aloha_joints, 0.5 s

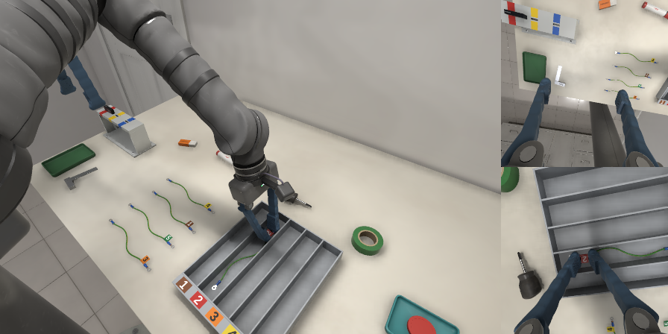R joints 105 -20 136 127 90 42 1, 321 -435 21, -10 -21 -97, -90 44 -1, 16. L joints 109 24 -96 113 -105 103 -147, 415 31 262, 0 0 -100, -37 -93 0, 124. Camera -29 -521 529, 71 24 -66, 27 -96 -5
[1.908, 0.418, -1.668, 1.966, -1.832, 1.802, -2.562, 1.00, 1.829, -0.355, 2.366, 2.216, 1.569, 0.739, 0.023, 0.13]

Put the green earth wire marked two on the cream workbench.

[1.908, 0.416, -1.668, 1.964, -1.832, 1.802, -2.562, 1.00, 1.822, -0.342, 2.362, 2.210, 1.572, 0.741, 0.011, 0.13]
